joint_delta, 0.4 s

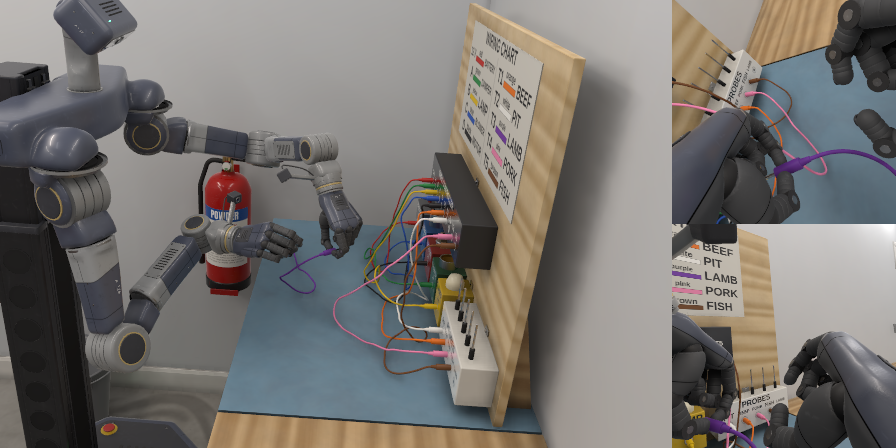R joints 26 20 -86 111 105 88 -71, 490 -76 193, 93 3 -37, 29 -67 68, 11, tips 18 28 106, 18 66 108, 6 44 75, -10 40 66, -22 39 60. L joints 19 79 -70 77 75 -72 0, 557 -17 156, -2 3 -100, -58 81 4, 0, tips 18 -36 106, 19 -57 107, 7 -46 63, -10 -43 56, -22 -42 51. Torso joints 559. Base. Camera 567 -1238 786, -1 91 -41, 100 4 7

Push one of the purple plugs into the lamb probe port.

R501500499500500499500500t500500500i500500500m500500500r500500500l500500500 L422509526395558495348500t502485492i504514491m500500500r500501500l500500500 B500500500
